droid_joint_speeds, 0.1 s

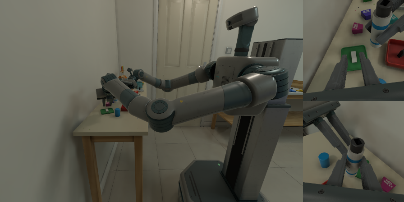R joints 56 40 -42 98 -109 56 -6, 774 -153 107, 59 63 -51, 73 -68 0, 31. L joints 73 12 -60 67 -102 62 -19, 810 -89 71, 31 -65 -69, -90 -43 0, 30. Torso joints 551. Base. Camera 522 755 377, 0 -95 -32, -100 0 2

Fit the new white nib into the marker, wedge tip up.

[0.00, 0.00, 0.00, -0.01, 0.01, 0.00, -0.01, 1.00, -0.09, -0.15, -0.01, -0.29, 0.02, -0.17, -0.27, 0.77, 0.000, 0.000, 0.000, 0.00]
